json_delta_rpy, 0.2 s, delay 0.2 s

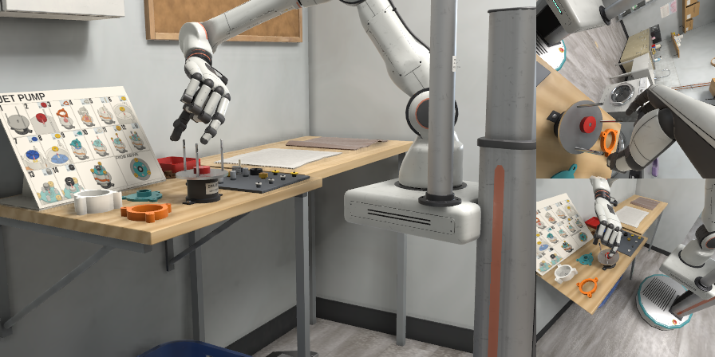R 424 440 1011, 2 56 -83, -100 6 1, 67, tips 22 5 177, 21 126 178, 9 62 105, -14 57 94, -30 56 84. Base. Camera -777 1357 1174, 71 -68 -18, -70 -72 -2

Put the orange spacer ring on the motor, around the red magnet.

{"arm": {"position": {"x": -7.3, "y": 33.4, "z": -25.0}, "rotation": {"roll": 0.1, "pitch": 0.1, "yaw": 1.4}, "grip": 0.48}}
